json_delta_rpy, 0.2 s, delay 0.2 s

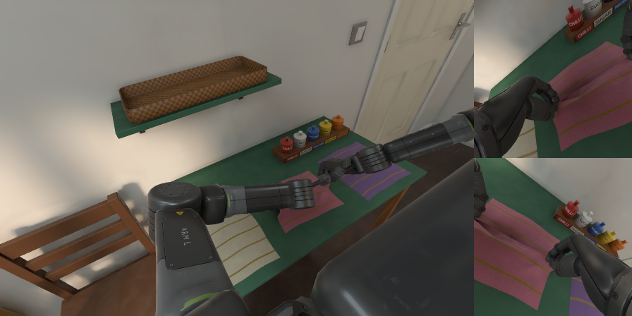R 382 -303 791, 2 7 -100, 100 -6 2, 0, tips 17 53 120, 25 54 125, 5 55 124, -10 43 56, -22 42 51. L 393 -107 791, 1 -7 -100, -100 6 -1, 0, tips 18 -47 121, 24 -59 125, 6 -53 123, -11 -43 56, -22 -42 51. Base. Camera 46 190 1416, 69 -30 -66, -48 -87 -10

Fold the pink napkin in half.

{"right": {"position": {"x": 2.0, "y": -0.2, "z": -6.5}}, "left": {"position": {"x": 2.2, "y": 0.0, "z": -6.9}}}
